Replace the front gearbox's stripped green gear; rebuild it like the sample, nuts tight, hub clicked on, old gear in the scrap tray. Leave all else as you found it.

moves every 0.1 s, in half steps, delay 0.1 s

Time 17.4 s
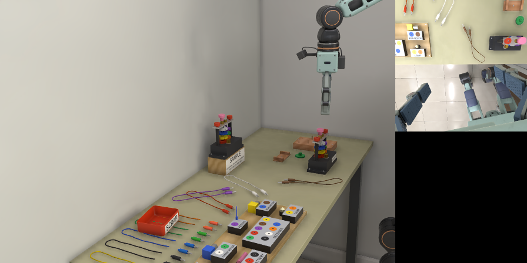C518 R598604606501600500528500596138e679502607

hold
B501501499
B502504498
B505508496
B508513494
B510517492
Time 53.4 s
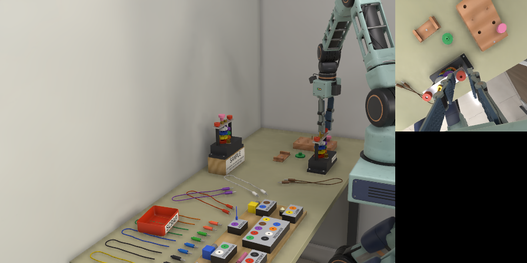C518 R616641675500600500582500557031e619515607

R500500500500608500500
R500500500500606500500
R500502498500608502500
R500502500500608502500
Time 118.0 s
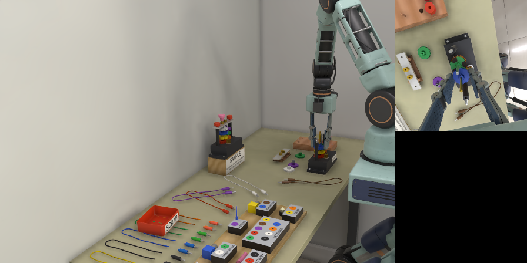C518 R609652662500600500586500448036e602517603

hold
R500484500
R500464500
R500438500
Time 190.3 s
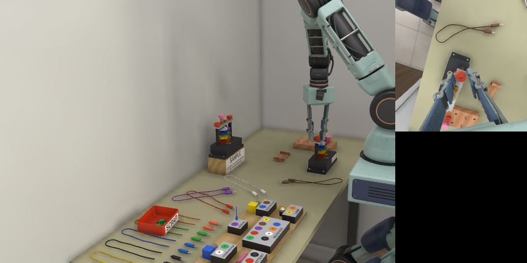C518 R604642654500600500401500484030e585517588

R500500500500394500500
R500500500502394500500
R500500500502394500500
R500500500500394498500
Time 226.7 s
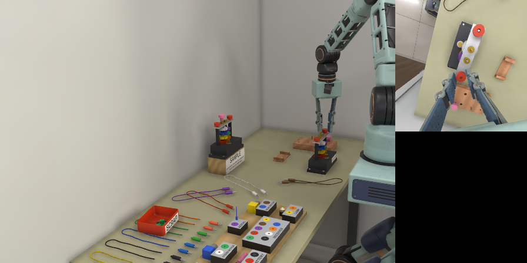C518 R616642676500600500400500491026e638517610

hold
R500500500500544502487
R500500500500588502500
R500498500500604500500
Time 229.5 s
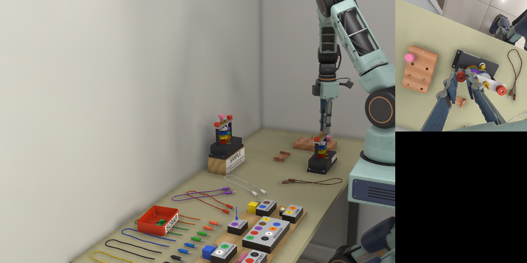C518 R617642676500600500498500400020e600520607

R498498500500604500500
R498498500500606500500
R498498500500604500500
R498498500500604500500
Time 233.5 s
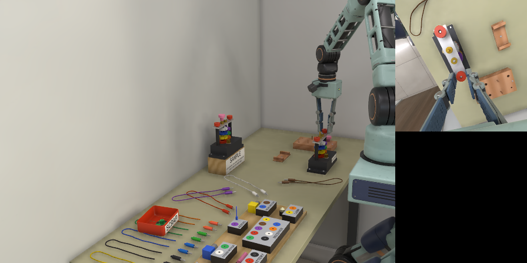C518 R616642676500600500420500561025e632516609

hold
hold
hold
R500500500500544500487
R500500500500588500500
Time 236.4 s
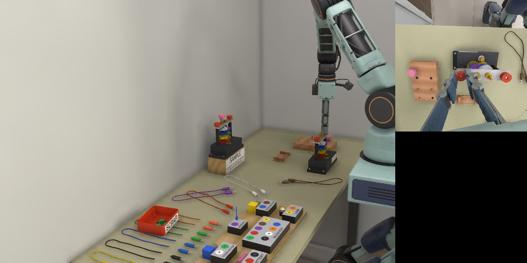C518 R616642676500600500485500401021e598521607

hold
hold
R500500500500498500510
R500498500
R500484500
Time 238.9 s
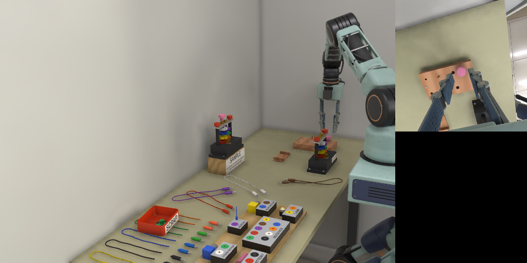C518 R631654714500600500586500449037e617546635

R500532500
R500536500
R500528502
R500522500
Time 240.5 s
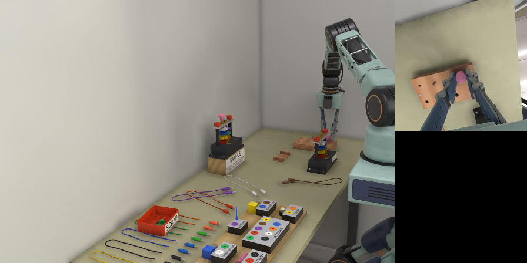C518 R631664714500600500586500449023e617551638

R498480498
R497458493
R488438474
R479430454
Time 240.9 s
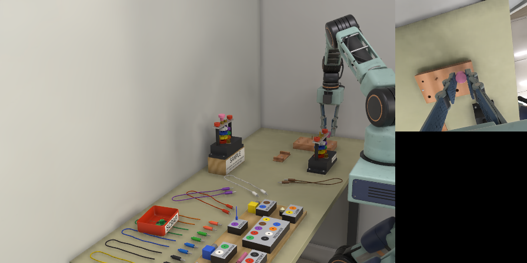C518 R631657713500600500586500449023e616548636

R474424437
R471432428
R468440422
R465442417
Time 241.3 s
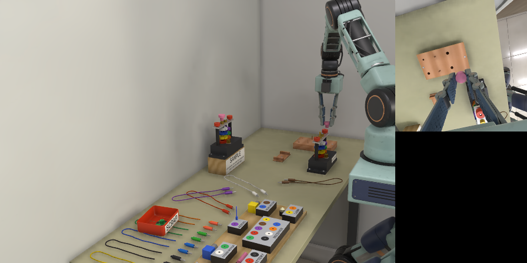C518 R625642699500600501586501449023e613531624

R463448415
R463456415
R462464411
R461470408
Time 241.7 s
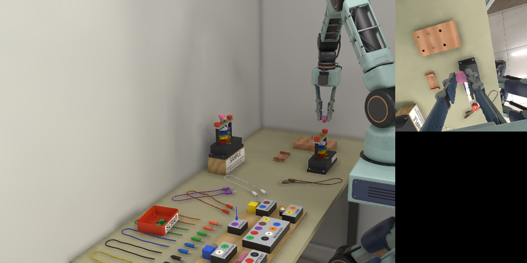C518 R616631680500600501586500449023e610517607

R465486419498502500500
R472504437
R483516459
R489518478
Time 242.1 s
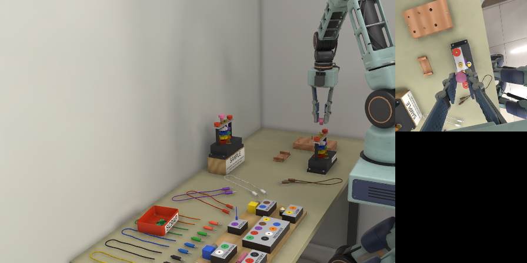C518 R610629664500600501586500448023e611509592

R495516491
R498514498
R500508500
hold
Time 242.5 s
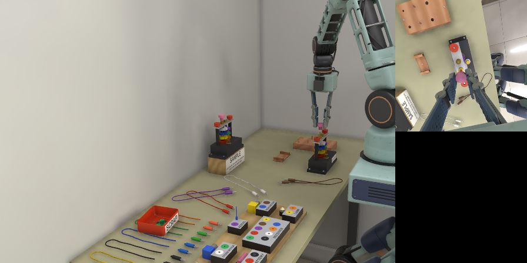C518 R609633662500600500586500448023e610509592

hold
R500504500
R500510500
R500512500
R500512502
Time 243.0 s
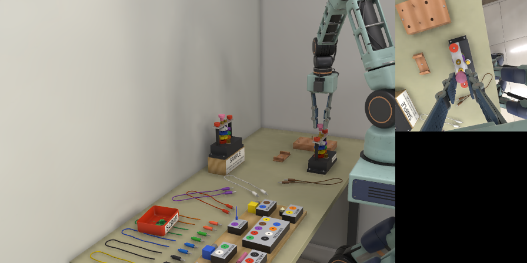C518 R609634662500600500586500448023e610509593

R500514500
R500514500
R500514500
R500512500
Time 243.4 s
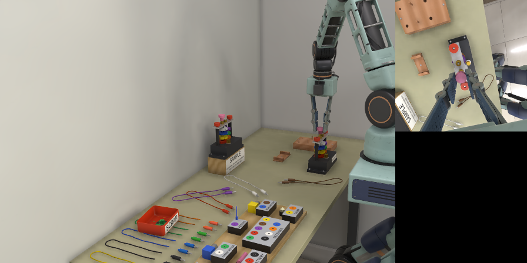C518 R609637662500600500586500448023e609510594

R500510500
R500512500
hold
hold
R500506500
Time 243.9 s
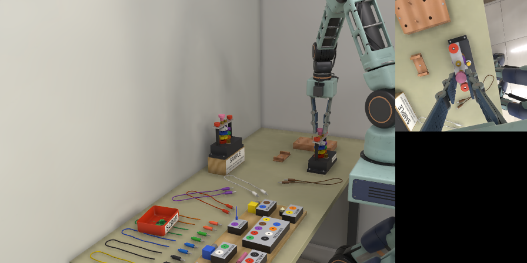C518 R609638662500600500586500448023e609510595

R500500500
R500498500
hold
hold
R500498500500500500521
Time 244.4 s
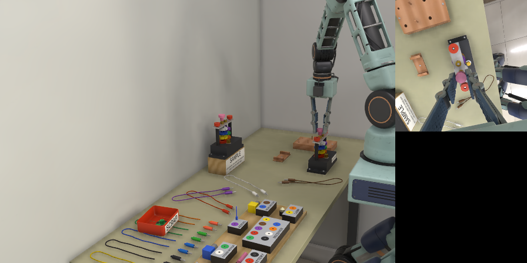C518 R609638662500600500586500448023e609510595

R500498500500500500537
R500488500
R500476498
R500456498
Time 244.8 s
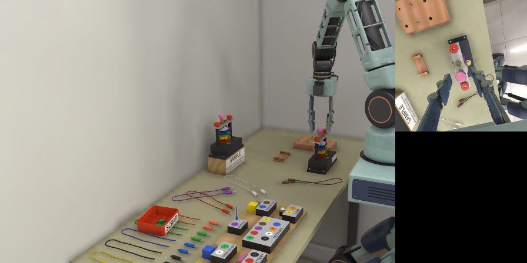C518 R609636662500600500586500448054e609510594

R500438500
R500424500
R500420500
R500430500
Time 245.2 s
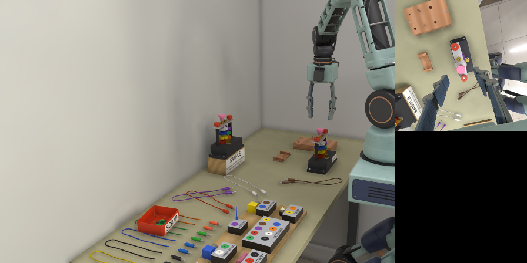C518 R609622662500600500586500448060e613506587

R500450500
R500474500
hold
hold
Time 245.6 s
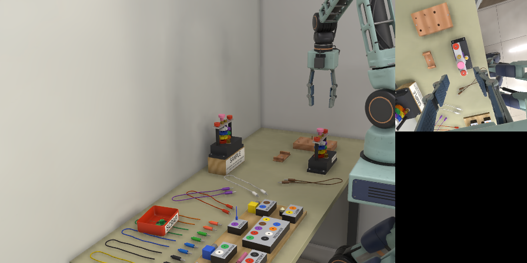C518 R609612662500600500586500448060e615504583

R500502500
hold
hold
hold
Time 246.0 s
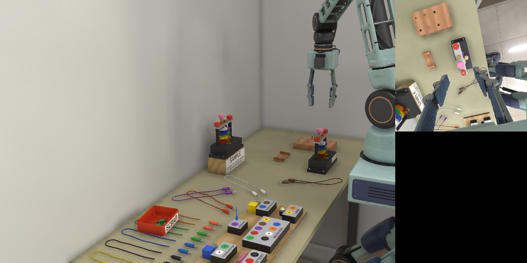C518 R609613662500600500586500448060e615504583

hold
hold
hold
hold
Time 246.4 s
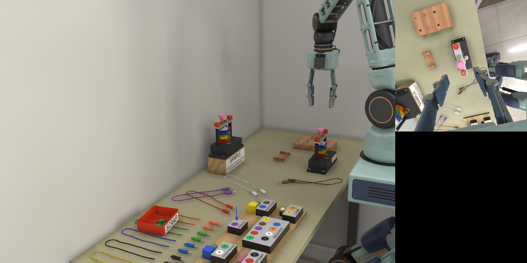C518 R609613662500600500586500448060e615504583

done
